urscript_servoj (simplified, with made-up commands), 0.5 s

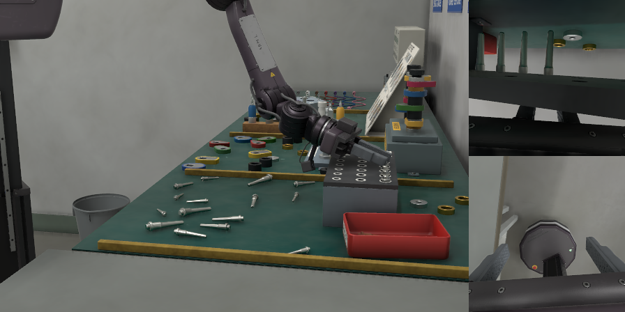R joints -8 1 -2 112 3 -104 24, 404 -215 1004, 0 0 -100, -41 -91 0, 110. L joints 38 77 -106 69 42 -25 109, 467 681 1013, 82 47 -32, -49 87 2, 25. Torso joints 945. Base. Camera 1348 -226 1311, -83 51 -23, 53 85 -1
right: servoj([-0.1420, 0.0170, -0.0404, 1.9556, 0.0480, -1.8142, 0.4231])
right: rq_move(0)
left: servoj([0.6596, 1.3379, -1.8573, 1.1968, 0.7355, -0.4338, 1.8988])
left: rq_move(198)
set_torso([0.945])
set_base([0.000, 0.000, 0.0000])

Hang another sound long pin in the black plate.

right: servoj([-0.1412, 0.0172, -0.0404, 1.9547, 0.0480, -1.8142, 0.4230])
left: servoj([0.7690, 1.5599, -1.8063, 1.6000, 0.4818, -0.5003, 1.5098])
left: rq_move(177)
set_base([0.000, 0.000, -0.0003])
